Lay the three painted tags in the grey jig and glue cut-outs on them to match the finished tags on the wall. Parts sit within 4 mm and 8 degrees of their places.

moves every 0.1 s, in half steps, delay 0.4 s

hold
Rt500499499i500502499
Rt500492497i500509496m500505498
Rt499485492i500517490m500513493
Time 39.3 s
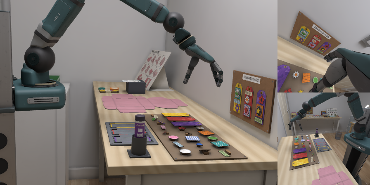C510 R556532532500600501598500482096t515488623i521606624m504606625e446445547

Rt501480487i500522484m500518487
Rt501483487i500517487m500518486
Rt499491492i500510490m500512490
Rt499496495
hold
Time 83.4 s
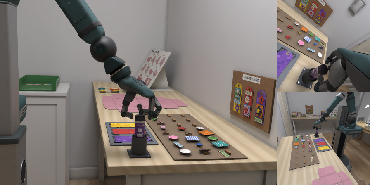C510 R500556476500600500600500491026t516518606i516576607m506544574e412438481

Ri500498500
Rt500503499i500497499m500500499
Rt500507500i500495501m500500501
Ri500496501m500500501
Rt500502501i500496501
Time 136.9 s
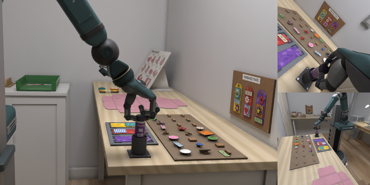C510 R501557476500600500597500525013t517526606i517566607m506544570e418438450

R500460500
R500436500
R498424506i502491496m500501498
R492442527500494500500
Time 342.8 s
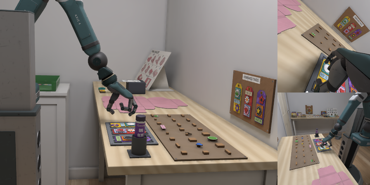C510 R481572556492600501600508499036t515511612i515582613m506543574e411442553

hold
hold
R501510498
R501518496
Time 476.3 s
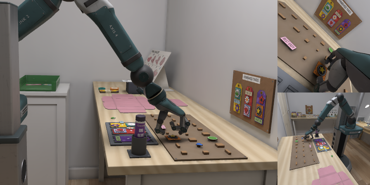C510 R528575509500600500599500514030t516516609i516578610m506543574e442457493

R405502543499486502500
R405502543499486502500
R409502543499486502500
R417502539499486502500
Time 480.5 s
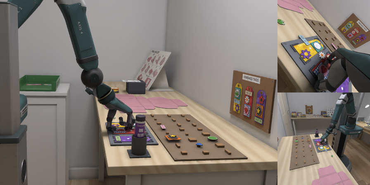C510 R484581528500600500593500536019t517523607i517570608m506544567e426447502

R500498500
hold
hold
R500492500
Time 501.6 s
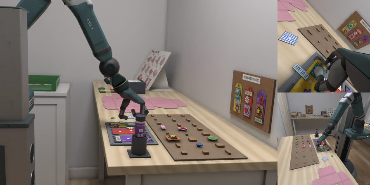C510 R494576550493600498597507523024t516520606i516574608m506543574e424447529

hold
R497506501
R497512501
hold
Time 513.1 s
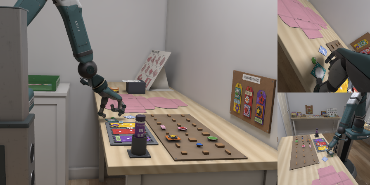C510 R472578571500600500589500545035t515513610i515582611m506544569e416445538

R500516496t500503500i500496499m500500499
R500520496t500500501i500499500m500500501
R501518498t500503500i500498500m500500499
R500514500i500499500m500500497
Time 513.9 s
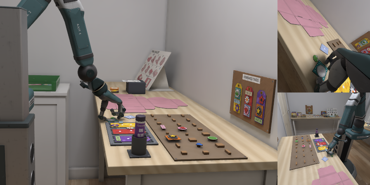C510 R472582570500600500589500545030t515515610i516578610m506544573e419447539

R511502506m500500497
R509502505
R506504502500500500500t501501500
hold
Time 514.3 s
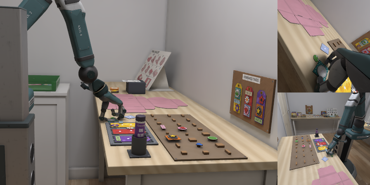C510 R473583571500600500589500545029t515516609i516576610m506544569e420448540

hold
hold
hold
hold
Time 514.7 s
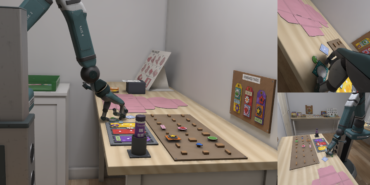C510 R475583571500600500589500545029t515516608i516576609m506544567e421448540

hold
R499496502
R499488502
R500474500t500501500
R500468500i500500499
R500478500t501507498i501493499m500500508
Rt502509498i501494499
Ri501494499m500500506
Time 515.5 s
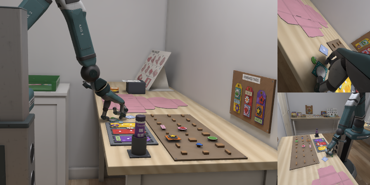C510 R475581571500600500589500545028t516517609i516576609m506544567e420447540

Rt500501499i500496500
hold
Rt500501500i500499500
R498500499t499495500i499509500
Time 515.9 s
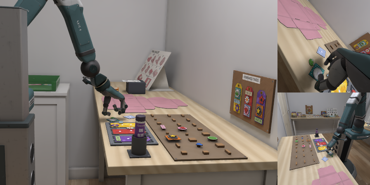C510 R475577571500600500589500545018t517524607i517570608m506543574e417445538

R491502496t499493500
R485504494
hold
R496500499t500499500
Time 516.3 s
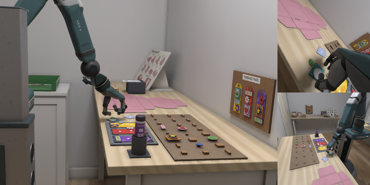C510 R475577571500600500589500545016t517525607i517568608m506543574e417445538

hold
hold
R501512498
R501522498
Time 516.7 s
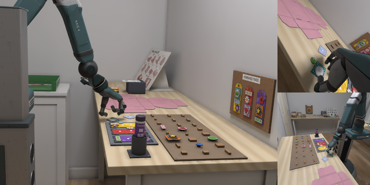C510 R472578570500600500589500545027t516518607i516577608m506543574e416445538

R500522500
R500518500
R500512500
R500508500
R500504500
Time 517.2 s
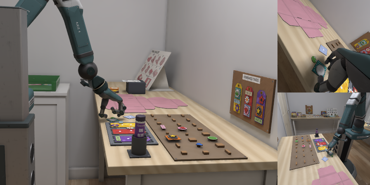C510 R473580570500600500589500545027t516518607i516577608m506543574e418446539

hold
Rt501505500i501495500
hold
hold
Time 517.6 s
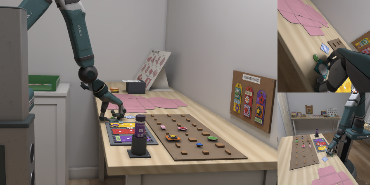C510 R473583570500600500589500545027t516518607i516576608m506543574e420448540

Ri500496501
Rt500501500i500496501
Rt500497499i499500500
Rt500499499i500500499m500500498
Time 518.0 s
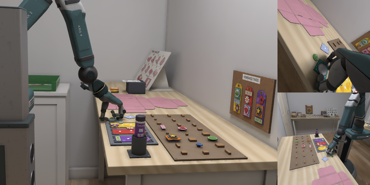C510 R473583570500600500589500545021t517522607i517572607m506543574e421448540

Rt500503499i500497499m500500497
Rm500500497
Rm500500497
Ri500498500m500500497
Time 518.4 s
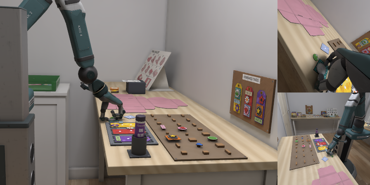C510 R473583570500600500589500545020t517521606i517569607m506543574e421448540

Rm500500497
Rm500500497
Rt500502499
hold
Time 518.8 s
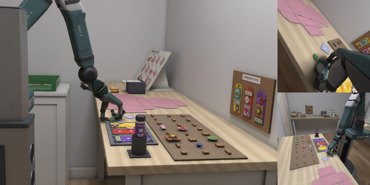C510 R473583570500600500589500545017t517523606i517568607m506544570e421448540

hold
R500498500
R502496501
R515492501
R529488502500502500500
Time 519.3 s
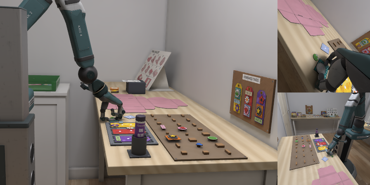C510 R472583570500600500589500545017t517524607i517568607m506544567e421448540

R547492505500504500500
R562498506500506500500
R570500507500506500500
R568502506
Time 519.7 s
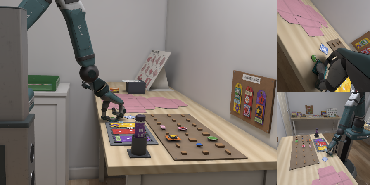C510 R475582571500600500589500545017t517524606i517568608m506544567e420447540

R554506503500502500500
R538510501500502500500
R519510501
R506506500
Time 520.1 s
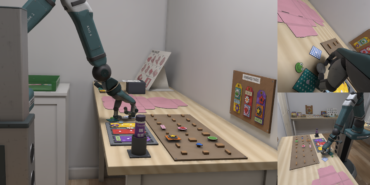C510 R488581572500600500591500542017t517524606i517568608m506544567e424450540

R501504498
hold
hold
Rt500501500
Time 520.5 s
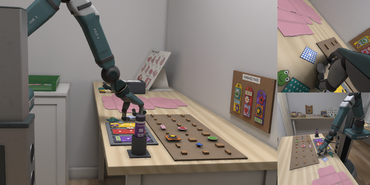C510 R495583573500600499591501540017t517524606i517568608m506544567e429454540

Rt500501500i500499500
Rt500499500i500501500
Rt500496500i500504500
Rt499494501i499506500
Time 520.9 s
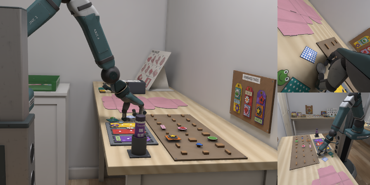C510 R495583573500600499591500540017t517524606i517568608m506544567e429454541

Rt499494500i499509500m500500503
Ri499508500m500500505
Rt499497500i499506500m500500506
R500500500t500499500i499504500
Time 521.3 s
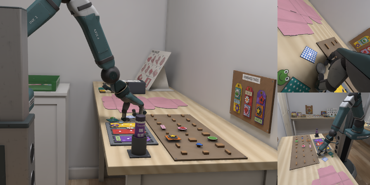C510 R495583573500600499591500540020t517522607i517570607m506544567e429454541

R500494500
R500486500i500501500m500500501
R500474500i500498500m500500501
R500468500i500497500
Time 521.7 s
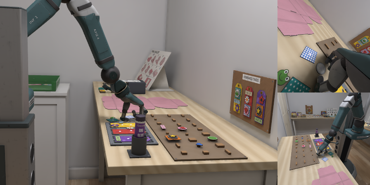C510 R495583573500600499591500540029t516517607i516579607m506543572e429454541

R500478500i500497500
R500492500
Ri500499500
hold
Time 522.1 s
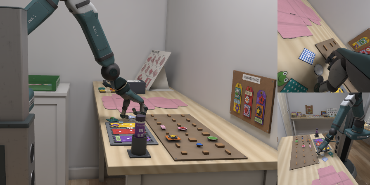C510 R495579573500600499591500540030t516517607i516580607m506543574e427452540

R498498499t500503499i500497500
R495492492501502498500t500502500i500498500m500500499
R487486482501504498500i500498500m500500501
R477488464501506496500t500501500i500499500m500500499
R465496444502510494500t500503499i500497499m500500497
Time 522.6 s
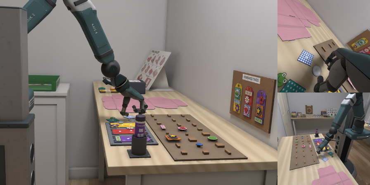C510 R495577573500600499591500540028t516517607i516577607m506543574e426451539

R456500430502512494500t500501500i500499500m500501500
R450500423502514494500m500500501
R454500425502516494500i500501501m500500502
R461504434502514494500
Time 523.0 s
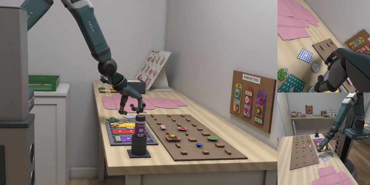C510 R492575568502600500592498538025t516519607i516575607m506543574e423448537

R473512453501510496500
R483518470
R493514485498502499500
hold
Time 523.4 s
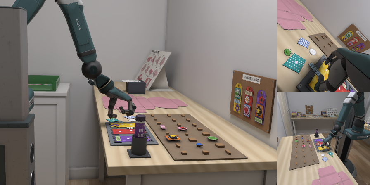C510 R482575553507600502596493528024t516520606i516574607m506544574e418444530

hold
hold
R502508501
R502514501
